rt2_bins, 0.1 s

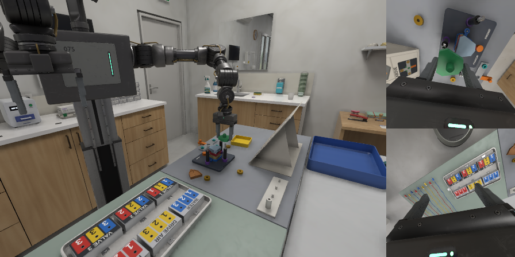R 460 -141 387, 0 0 -100, 0 100 0, 110. L 437 487 129, 0 0 -100, -96 -28 -1, 59. Camera 1003 -117 465, -76 55 -33, 60 80 -3

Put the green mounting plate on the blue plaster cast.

0 128 128 128 128 128 128 0 123 120 129 128 128 128 129
